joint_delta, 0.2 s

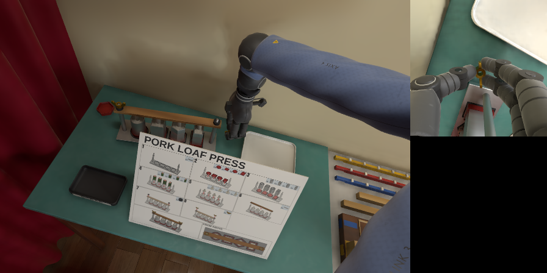R joints 112 37 -127 94 -66 16 -54, 827 -298 875, 0 0 -100, -95 -32 0, 6, tips 0 -15 176, 15 12 177, -15 15 178. Torso joints 629. Base. Camera 284 -190 1608, 56 -2 -83, 16 -98 13

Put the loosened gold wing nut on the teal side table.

R479504509499504481498494t500510496i500494498m500489496 B500500500
